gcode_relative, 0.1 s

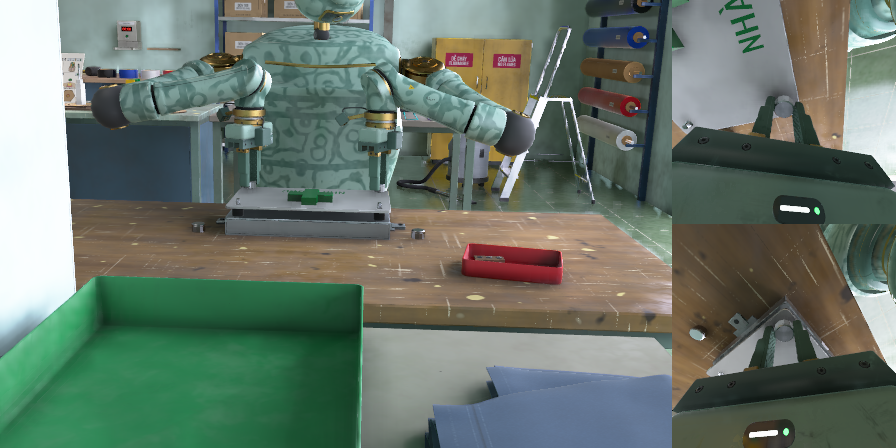R 350 -136 78, 0 0 -100, -89 45 0, 26. L 350 140 77, 1 0 -100, -89 45 -1, 26. Base. Camera 1954 113 377, -97 -4 -24, -4 100 2

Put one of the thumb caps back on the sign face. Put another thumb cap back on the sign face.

T1 G91 G1 X0.0 Y0.0 Z0.0 A0.0 B0.0 C-0.3 S40.8
T2 G91 G1 X0.0 Y0.0 Z0.0 A0.1 B0.2 C-0.2 S35.8
